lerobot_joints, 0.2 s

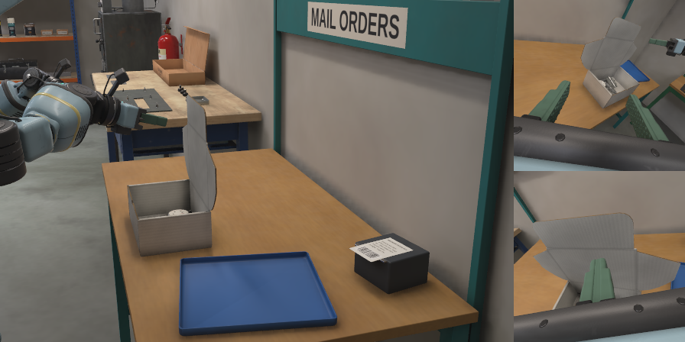R joints 115 46 -85 119 -151 52 70, 608 -104 1117, 86 41 -31, 42 -91 -2, 0. L joints 5 50 44 132 -75 57 -18, 415 355 1086, 71 -66 -24, -64 -75 17, 80. Torso joints 424. Base. Camera 531 -1481 1421, 21 93 -30, 98 -22 -1
{"right_j1.pos": 114.7, "right_j2.pos": 46.4, "right_j3.pos": -85.4, "right_j4.pos": 119.0, "right_j5.pos": -150.8, "right_j6.pos": 51.7, "right_j7.pos": 70.3, "right_grip.pos": 0, "left_j1.pos": 4.5, "left_j2.pos": 50.4, "left_j3.pos": 43.6, "left_j4.pos": 131.6, "left_j5.pos": -75.3, "left_j6.pos": 57.1, "left_j7.pos": -18.4, "left_grip.pos": 73, "t1.pos": 424.5, "forward.pos": 0.0, "left.pos": 0.0, "turn_left.pos": 0.0}

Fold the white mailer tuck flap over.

{"right_j1.pos": 113.1, "right_j2.pos": 45.2, "right_j3.pos": -82.4, "right_j4.pos": 111.8, "right_j5.pos": -158.1, "right_j6.pos": 43.8, "right_j7.pos": 71.8, "right_grip.pos": 0, "left_j1.pos": 10.9, "left_j2.pos": 60.0, "left_j3.pos": 28.9, "left_j4.pos": 128.4, "left_j5.pos": -82.9, "left_j6.pos": 48.5, "left_j7.pos": -15.0, "left_grip.pos": 73, "t1.pos": 424.4, "forward.pos": 0.0, "left.pos": 0.0, "turn_left.pos": 0.0}
